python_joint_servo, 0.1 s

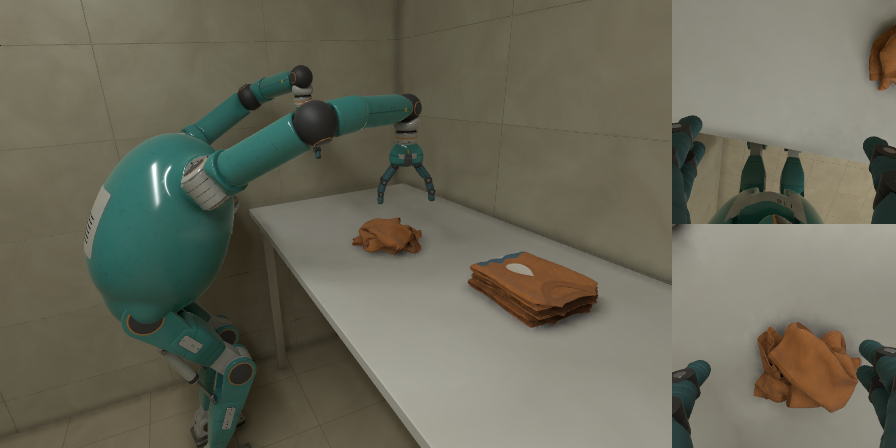R joints -32 133 59 74 118 -89 -131, 529 -419 179, -1 0 -100, -82 57 0, 122, tips 0 -70 146, 12 69 147, -12 69 147. L joints 144 41 -77 88 -61 98 -9, 439 -27 269, 0 0 -100, 0 -100 0, 126, tips 0 75 145, 12 -74 147, -12 -74 147. Torso joints 374. Base. Camera -172 -1207 490, 48 80 -34, 85 -53 -5
right.servo_j([-0.550, 2.326, 1.031, 1.292, 2.065, -1.551, -2.286])
right.gripper.move(0.122)
right.move_thumb(0.000, -0.070, 0.146)
right.move_index(0.012, 0.069, 0.147)
right.move_middle(-0.012, 0.069, 0.147)
left.servo_j([2.511, 0.717, -1.343, 1.531, -1.064, 1.717, -0.157])
left.gripper.move(0.126)
left.move_thumb(0.000, 0.075, 0.145)
left.move_index(0.012, -0.074, 0.147)
left.move_middle(-0.012, -0.074, 0.147)
torso.move(0.374)
base.move(0.000, 0.000, 0.000)

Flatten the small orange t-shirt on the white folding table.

right.servo_j([-0.607, 2.336, 1.029, 1.269, 2.068, -1.498, -2.441])
right.gripper.move(0.118)
right.move_thumb(0.000, -0.065, 0.147)
right.move_index(0.012, 0.065, 0.148)
right.move_middle(-0.012, 0.065, 0.148)
